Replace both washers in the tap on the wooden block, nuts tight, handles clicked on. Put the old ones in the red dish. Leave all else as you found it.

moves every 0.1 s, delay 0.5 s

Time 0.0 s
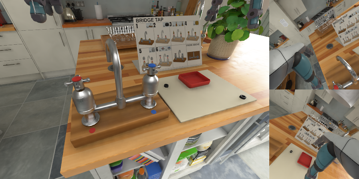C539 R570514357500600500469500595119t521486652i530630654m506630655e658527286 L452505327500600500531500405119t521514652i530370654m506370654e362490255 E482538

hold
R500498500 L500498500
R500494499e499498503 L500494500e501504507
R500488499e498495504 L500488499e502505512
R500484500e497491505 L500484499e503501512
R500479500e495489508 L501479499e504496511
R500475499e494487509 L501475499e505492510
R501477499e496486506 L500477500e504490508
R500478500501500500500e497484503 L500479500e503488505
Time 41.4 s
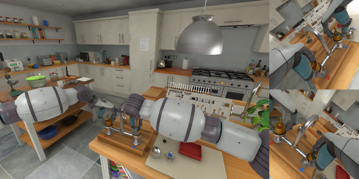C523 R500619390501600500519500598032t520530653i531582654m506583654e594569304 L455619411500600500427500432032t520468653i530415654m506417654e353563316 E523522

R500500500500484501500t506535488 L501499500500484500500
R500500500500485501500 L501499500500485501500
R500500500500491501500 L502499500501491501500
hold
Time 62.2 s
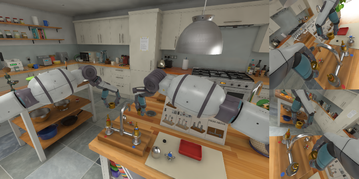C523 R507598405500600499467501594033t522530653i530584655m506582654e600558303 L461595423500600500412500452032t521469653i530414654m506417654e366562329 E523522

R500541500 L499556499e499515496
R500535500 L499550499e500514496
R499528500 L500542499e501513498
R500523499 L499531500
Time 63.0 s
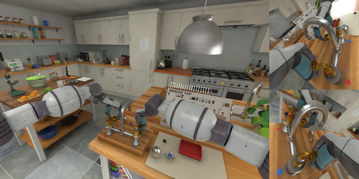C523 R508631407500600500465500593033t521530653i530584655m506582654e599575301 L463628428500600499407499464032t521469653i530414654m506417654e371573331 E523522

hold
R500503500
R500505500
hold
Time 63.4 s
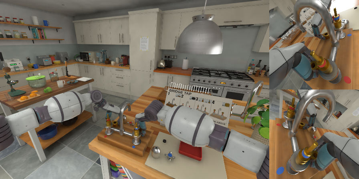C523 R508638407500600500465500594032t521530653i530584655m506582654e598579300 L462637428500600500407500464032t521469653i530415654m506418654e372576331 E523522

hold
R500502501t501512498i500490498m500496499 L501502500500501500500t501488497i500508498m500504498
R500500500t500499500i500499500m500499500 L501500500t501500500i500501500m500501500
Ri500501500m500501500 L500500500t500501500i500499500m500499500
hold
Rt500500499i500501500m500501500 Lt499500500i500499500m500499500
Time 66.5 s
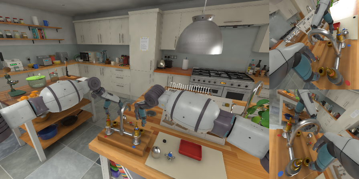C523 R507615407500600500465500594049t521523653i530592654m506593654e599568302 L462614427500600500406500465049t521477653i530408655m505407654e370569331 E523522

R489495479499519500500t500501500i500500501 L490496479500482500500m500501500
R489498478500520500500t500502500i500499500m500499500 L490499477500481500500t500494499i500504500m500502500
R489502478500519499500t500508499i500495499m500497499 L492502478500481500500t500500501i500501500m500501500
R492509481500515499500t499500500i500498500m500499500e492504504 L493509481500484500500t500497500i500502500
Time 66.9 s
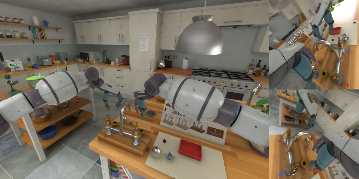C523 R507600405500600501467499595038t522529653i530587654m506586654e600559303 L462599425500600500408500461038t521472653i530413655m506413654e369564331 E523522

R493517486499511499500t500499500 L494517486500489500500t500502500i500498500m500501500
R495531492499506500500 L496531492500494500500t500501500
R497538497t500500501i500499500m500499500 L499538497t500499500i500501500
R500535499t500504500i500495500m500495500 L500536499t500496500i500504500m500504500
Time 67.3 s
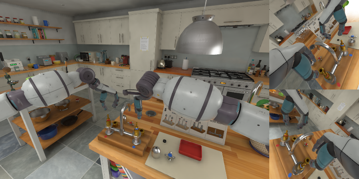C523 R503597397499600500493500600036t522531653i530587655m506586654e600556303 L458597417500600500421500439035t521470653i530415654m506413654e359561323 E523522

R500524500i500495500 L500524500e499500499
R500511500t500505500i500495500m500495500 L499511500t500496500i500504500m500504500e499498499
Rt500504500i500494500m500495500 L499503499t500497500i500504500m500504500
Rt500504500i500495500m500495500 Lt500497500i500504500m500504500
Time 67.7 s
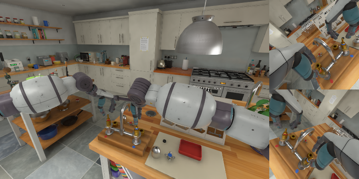C523 R500604391499600500510500599033t521532653i530585655m506585654e597559304 L456603411500600500433500426033t521469653i530415654m506415654e354560317 E523522

Rt500504500i500494500m500495500 Lt500497500i500504500m500504500
Rt500504500i500494500m500495500 Lt500497500i500504500m500504500
Rt500504500i500494500m500495500 Lt500497500i500505500m500504500
Rt500499500i500500499m500495500 Lt500496500i500505500m500504500
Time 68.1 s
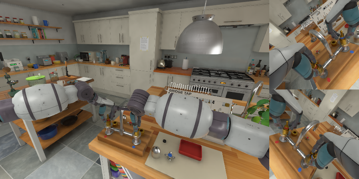C523 R500615390500600500510500599024t521536653i530580655m506580654e597565303 L455614410500600500433500426025t522465653i530419654m506419654e353561315 E523522

Rt500504499i500496499m500499500 Lt500501500i500499500m500504500
Rt501511496i500492497m500499498 Li500499500m500504500
Rt501515496i500490497m500498498 Lm500504500
Lt500496499i500503499m500500499
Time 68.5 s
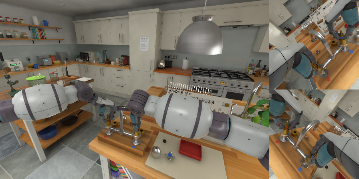C523 R500615390500600500510500599014t522540653i530573655m506574654e597565304 L455614410500600500433500426017t522461653i530424655m506423654e353561315 E523522

Rm501496499 Lt500491498i500506498m500500499
Rm501496498 Li500506498m500500499
Ri499491497 Lt501491498i500507498m500503499
Lt501490498i500508498
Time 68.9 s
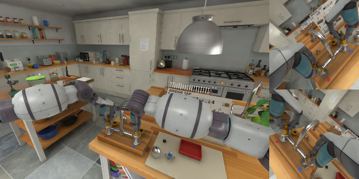C523 R500614390500600500510500599011t522540653i530571655m506572655e597565304 L455614410500600500433500426014t522461653i530425655m506428654e353561315 E523522

Lt501489497m500504499
Li499508498
hold
Lt502489497
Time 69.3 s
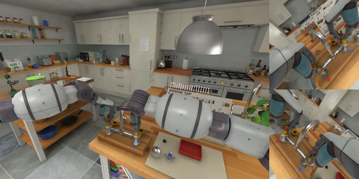C523 R500615390500600500510500599010t521542653i531571655m506572654e597565303 L455614410500600500433500426011t521459653i530427654m506428654e353561315 E523522

hold
hold
R500491500 L500491500
R501481500 L500482501500501500500
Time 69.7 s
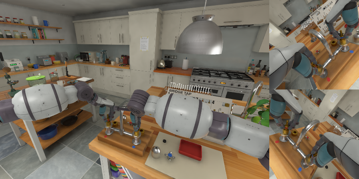C523 R500615390500600500510500599010t521542653i530571655m506572654e597565303 L455614410500600500433500426010t521458653i530427655m505429654e353561315 E523522

R502476504500497500500t503514496m500495498 L502476504500503500500t502488497i500509497
R504480508500494499500 L504479508499507500500t502489497
R507490515500488500500i499490497 L507489515499512500500t502487496m501504498
R510500521500483500500t502515495i499489496 L509499522500516500500t502485496i499511496m501505498
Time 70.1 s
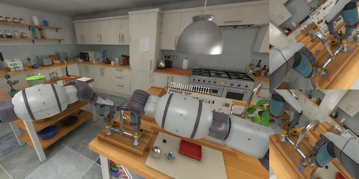C523 R500614390500600500510500599010t521542653i530571655m506572654e597564304 L455614410500600500433500426010t521459653i530427655m505429654e353561315 E523522

R511507524499481500500t502517495i499488496m501494498 L510506525500519500500t502484495i499512496
R511507524500481501500 L510506524500520500500
R510508521501481501500t503517495 L508507521500519500500
R509513517501482501500 L507512516500517500500
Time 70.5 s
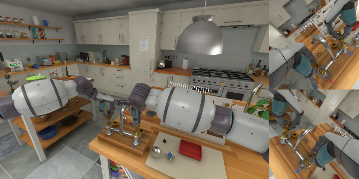C523 R501606393501600500504500600010t522542653i530571655m506572654e598560304 L456605413500600500428500431009t522458653i530428655m505429654e356561319 E523522

R506524512500488501500 L505523512501511500500e516508512
R505534509e498523498 L503534509e509509506
R502539504 L501538505e504510502
R501536502 L500535501
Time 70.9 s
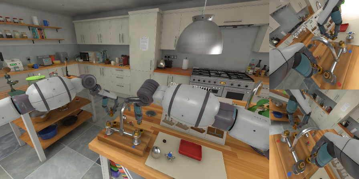C523 R505608401500600499478501597009t521542653i530571655m506572654e600561302 L460607422500600499412500453009t522458653i530428655m506429654e365565327 E523522

R500525500 L500524500
R500517499501500500500 L500517499
R500510498 L500509499
hold
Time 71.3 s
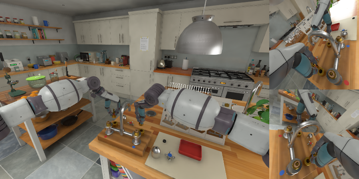C523 R507619407500600499464501593009t522542653i530571655m506572654e599569302 L462618427500600500406500465009t522458653i530428655m506429654e370569331 E523522

hold
hold
R500502500t501509498i500494498m500497499 L500501500t501492498i500506498m500502499
R500500500t500501500i500500501m500500501 L500500500t500499500i500500501m500501500
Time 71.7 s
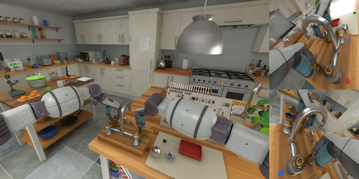C523 R507628407500600500464500593009t522542653i530570655m506572654e599573301 L462627427500600500406500465009t522458653i530428655m506429654e370572331 E523522

Rt500499500i500501500m500501500 L500500501t500501500i500499500m500499500
R500500500
Rt500500499i500501499m500501499 Lt500501500i500499499m500498500
R500498500t500499500m500501500 L500498500
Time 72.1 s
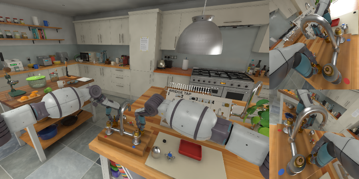C523 R507628407500600500464499593009t522542653i530570655m506572654e599573301 L462628427500600500407501465009t522458653i530428655m506430654e370572331 E523522

R500490500t500495500i500505500m500505500 L500490500t500505500i500495500m500494500
R500479500t500491500i499512500m500510500 L500479500t500509500i499490500m500489500
R500465500t500490500i499513500m500511500 L500465499t500510500i499489500m500489500
R500458499t500495500i500508500m500507500 L500457498t500505500i500493500
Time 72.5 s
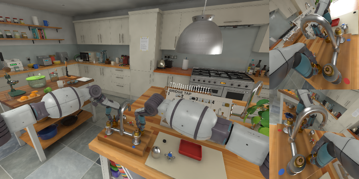C523 R507628407500600500464500593013t521540653i530572655m506573655e599573301 L462628427500600500406500465013t522460653i530426655m506428654e370572331 E523522

R500458500t500499500 L499458498t500501500i500498500e500485503
R500468499 L499468498m500499500e500487502
R500484500 L499484500
R500495501 L500495501
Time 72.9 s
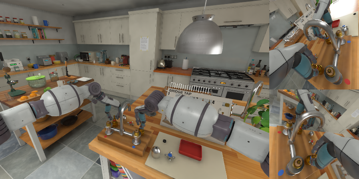C523 R507622407500600500464500593027t521533653i530580655m506581654e599570301 L462622427500600500406500465027t521467653i530419655m506420654e370571330 E523522

L500501501
hold
hold
hold
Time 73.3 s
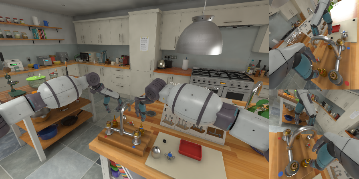C523 R508607407500600500464500593035t521530653i530585655m506585655e600562303 L462607427500600501406500465034t521470653i530415655m506415654e370566332 E523522

hold
hold
L500501500
hold
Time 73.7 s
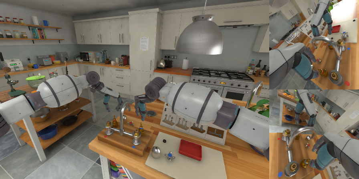C523 R508607407500600500464500593035t521531653i530585655m506585655e600561302 L462606427500600500406500465034t521469653i530415655m506415654e370565331 E523522

hold
hold
Lt500501500i500498500
Lt499510502i498487503m500509495
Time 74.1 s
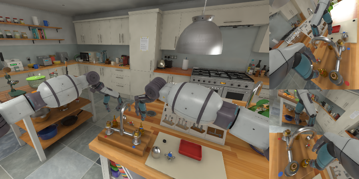C523 R507607407500600500464500593035t521531653i530585655m506585655e600561303 L462607426500600500406500465034t521469653i530415655m506415654e370565331 E523522

L500500500t500526502i496474502m501526473
Lt500537499i493464498m502528454
Lt501531497i494471496m504516452
Lt500521496i496482496m502505468
Lm500501486
Lt500504499m500501494
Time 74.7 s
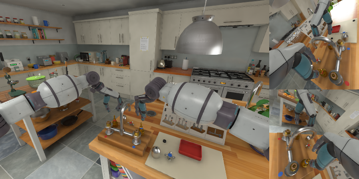C523 R508607407500600500464500593035t521531653i530585655m506585655e600561303 L462606426500600500406500465037t521472654i529411656m506417653e370565331 E523522

hold
hold
Rt500499500i500501500m500499500
Rt500491502i499511502m500492496
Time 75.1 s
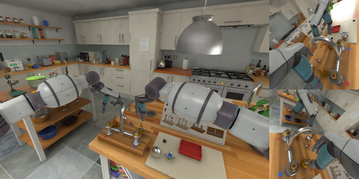C523 R508607407500600500464500593035t521531653i530585655m506585655e600561303 L462606426500600500406500465081t521510653i522372653m509444599e370565331 E523522

Rt500476502i496526502m501477476
Rt501468501i494537499m502473456
Rt501469498i493528497m502480449
Rt500477496i495518495m501492469
Rm501499485
Ri499504499m500500493
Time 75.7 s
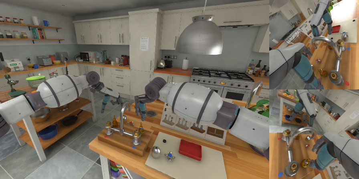C523 R508607407500600500464500593037t521528654i530589656m506583654e600561303 L462606426500600500406500465085t521514652i522371653m509445593e370565331 E523522

hold
hold
R499496498500502500500t500507501i500497501 L499497498500499500500t500492502i500503501
R498493496500503500500t500511501i500496501 L498494496500498500500t500488502i499506502
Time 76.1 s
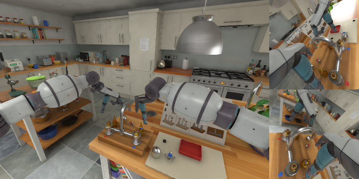C523 R508607407500600500464500593078t522492654i522626654m508555600e600561303 L462606426500600500406500465085t521514652i522371653m509445593e370565331 E523522

R498491494500504500500t500513501i500493501 L497492495500496500500t500486501i499509501
R497493492500505500500t500511500i500492500 L497494493499495500500t500488500i500510501
R497496490500508500500t500511500i500493499 L496498492499493500500t500490500i500510500
R496499489500510500500t500511500i500494498 L496501491500491500500t500491500
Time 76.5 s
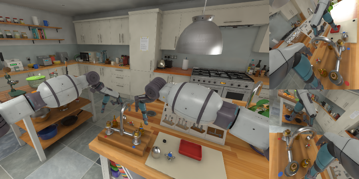C523 R507607407500600500464500593085t521486652i522628653m508555593e600561303 L462606426500600500407500465085t521514652i522371653m509445593e369565331 E523522

R495501487500511500500t500510498i500494499 L494504490500490500500t500491498i500506499
R494501487500511500500t501510492i500492500 L494503489500490500500t501490492i500508500
R495501487500511499500t502511484i500490496 L494503489500490500500t502489485i500510496
R495501487499511499500t502509482i500489490 L495503489500490500500t502490482i501510490
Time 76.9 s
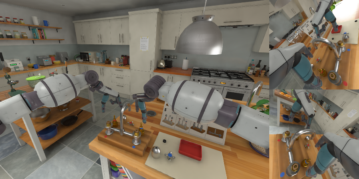C523 R507604405500600500470500595066t522500653i522618656m508555593e600559302 L461604424500600500408500460065t522498653i521381656m509445593e367564330 E523522

R495502487499511499500t501507488i502490485e496502502 L495504489500490500500t501493487i502510485
R496503489500510500500t501507495i503492485 L494505489500490500500t501493494i503509485
R497505490500509500500t500505499i502492491 L494506490500490500500i502509490
R497507491500509499500t500505499i502491496 L495506490500491499500t500495500i502509496
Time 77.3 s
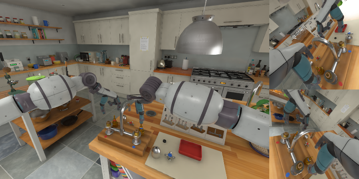C523 R505604400499600501484499599047t522514651i522609654m508555593e601559302 L459605420500600500415499448047t522486651i521391655m509445593e362563325 E523522

R497511492499506499500t500499500i501497499 L497508491500493500500t500501500i501502499
R497514494499504500500t500499500i500497500 L497509493500494500500i501503500
R498516496500502500500t500501500i500498500 L498511496500496500500t500500499i500502500
R499516497500501500500t500500499i500499500 L498512498500498500500t500499500i500501500
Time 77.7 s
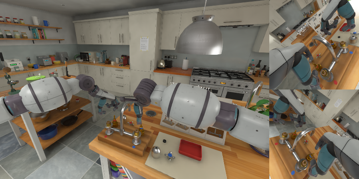C523 R503605394499600500500500600029t524525634i524594639m508555593e600559303 L457606416500600500423499436028t524474634i524406639m509445593e357562320 E523522

R500516499t500503499i500497499m501500498 L499513499t500497499i500502499m500500498
R500515500t500501500i500499500m501500500 L499514500t500499500i500501500m500501500
R500518500t500500501m500500501 L500517500
R500520500t500502500i500498499m500500499 L500519500t500498500i500502500m500500499
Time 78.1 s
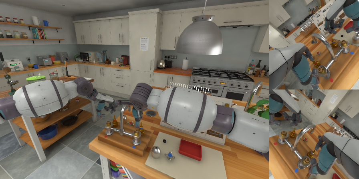C523 R502609391500600500510500600023t524528633i525587635m508555593e599562303 L455610412500600500432500427023t524473633i526413635m509445593e353561316 E523522

R500519500t500500501i500501500m500500501 L500519500t500499500i500499500m500499500
R500515500t500502500i500501500 L500516500i500501500
R500509500m500500501 L500509500t500499500i500499500m500500501
hold
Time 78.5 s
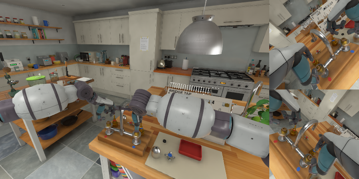C523 R502615390500600500510500599019t524530633i525584635m509555592e598564303 L454615412500600500432500426019t524470633i526415635m509445592e353562316 E523522

hold
Rt500501500i500499500 Lt500499500i500502500
Rt500505500i501495500 Lt500496500i501505500
hold
